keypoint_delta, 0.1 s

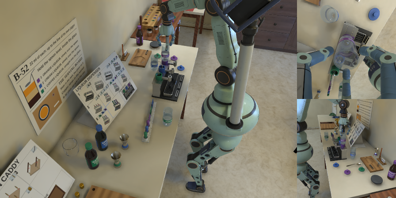R 114 832 1405, 0 100 -1, 90 0 -43, 60, tips 0 -38 147, 33 19 147, -33 19 147. Base. Camera 1094, 0 68 73, 100 0 0

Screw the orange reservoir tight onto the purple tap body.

R500497500488500468513500532t500499500i501501500m499501500 B500500500
